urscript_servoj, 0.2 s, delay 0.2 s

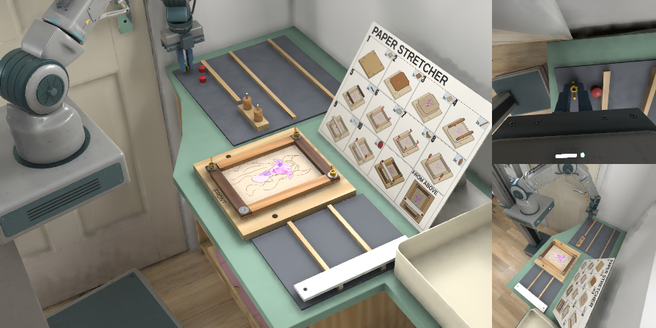R joints -16 56 19 92 -27 38 -33, 549 270 30, 0 0 -100, 99 -14 0, 12. Torso joints 577. Base. Camera -226 -1227 1065, 41 65 -64, 81 -58 -7
servoj([-0.2734, 0.9730, 0.3378, 1.5978, -0.4717, 0.6545, -0.5730])
rq_move(228)
set_torso([0.577])
set_base([0.000, 0.000, 0.0000])

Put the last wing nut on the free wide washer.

servoj([-0.1962, 0.8090, 0.3231, 1.7795, -0.4122, 0.6208, -0.4985])
rq_move(255)
